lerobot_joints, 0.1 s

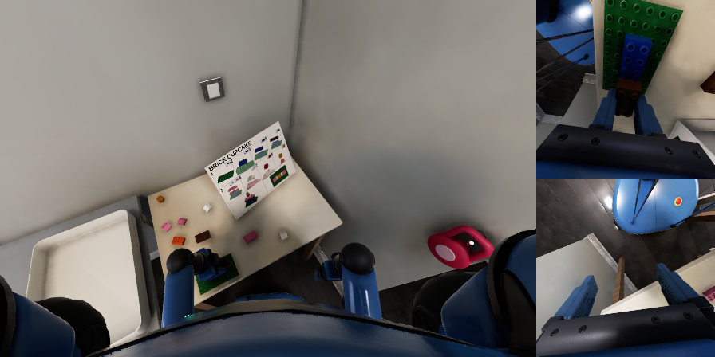R joints 4 -35 142 0 -107 -4, 216 -224 169, 0 0 -100, 0 100 0, 94. L joints 7 -28 119 19 -86 -74, 291 170 75, 14 -31 -94, 91 41 0, 31. Torso joints 729. Base. Camera 102 -4 904, 58 -3 -82, -6 -100 0
{"right_j1.pos": 3.7, "right_j2.pos": -35.2, "right_j3.pos": 142.2, "right_j4.pos": 0.0, "right_j5.pos": -107.0, "right_j6.pos": -3.7, "right_grip.pos": 100, "left_j1.pos": 7.5, "left_j2.pos": -27.8, "left_j3.pos": 119.2, "left_j4.pos": 19.0, "left_j5.pos": -85.8, "left_j6.pos": -74.1, "left_grip.pos": 32, "t1.pos": 728.6, "forward.pos": 0.0, "left.pos": 0.0, "turn_left.pos": 0.0}

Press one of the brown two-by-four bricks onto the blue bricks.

{"right_j1.pos": 3.7, "right_j2.pos": -35.2, "right_j3.pos": 142.2, "right_j4.pos": 0.0, "right_j5.pos": -107.0, "right_j6.pos": -3.7, "right_grip.pos": 100, "left_j1.pos": 7.5, "left_j2.pos": -27.8, "left_j3.pos": 118.3, "left_j4.pos": 19.0, "left_j5.pos": -85.1, "left_j6.pos": -74.3, "left_grip.pos": 0, "t1.pos": 728.6, "forward.pos": 0.1, "left.pos": 0.0, "turn_left.pos": 0.0}
